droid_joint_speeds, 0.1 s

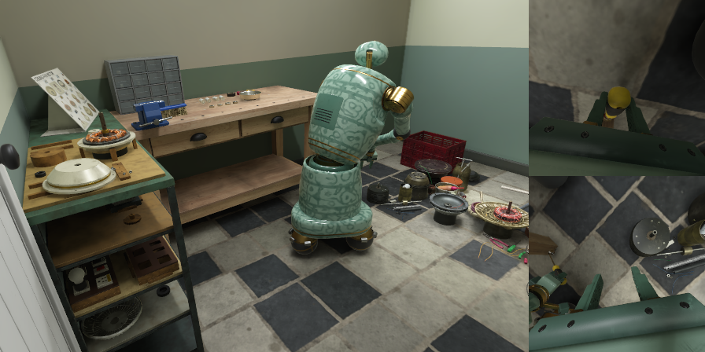R joints 74 -13 -106 54 57 -56 -134, 484 158 321, 16 26 -95, 85 -53 0, 51. L joints 15 -5 15 47 -16 -36 106, 265 298 111, -1 21 -98, -100 -1 0, 32. Torso joints 11. Base. Camera -1197 -1228 1237, 48 77 -42, 84 -54 -5

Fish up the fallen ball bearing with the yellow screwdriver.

[0.00, 0.00, 0.00, 0.01, 0.00, 0.00, 0.00, 0.54, -0.05, 0.01, 0.00, 0.11, 0.10, -0.06, -0.07, 0.79, 0.000, 0.000, 0.000, 0.00]
